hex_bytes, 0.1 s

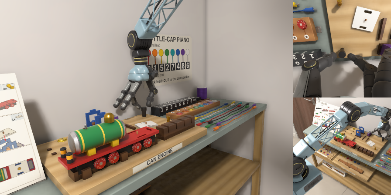R -25 193 874, 0 100 1, -81 1 -59, 33, tips 0 -29 176, 30 123 159, 0 27 178, -30 123 159. Camera 280, -1 19 98, 100 6 0

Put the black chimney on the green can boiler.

805800833800800800C86800800800800800800800800800800800800
